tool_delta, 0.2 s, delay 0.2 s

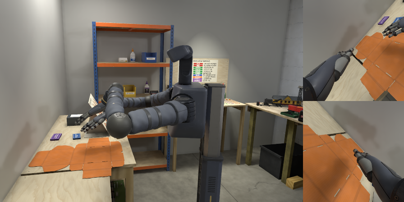R -340 499 1404, -8 100 -4, -88 -9 -47, 28, tips 55 104 75, 26 139 102, 4 153 102, -18 145 97, -39 119 90. L -275 361 1110, 0 100 0, 100 0 -8, 28, tips 55 -104 75, 26 -139 102, 4 -153 102, -18 -145 97, -39 -121 88. Base. Camera 607, 0 20 98, 100 -1 0

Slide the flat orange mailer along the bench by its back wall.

R483499596503501493501t500500500i500502497m501500500r500500500l499504495 L540483581503500502502t500500500i501495494m500500500r500500500l499498497 B500500500
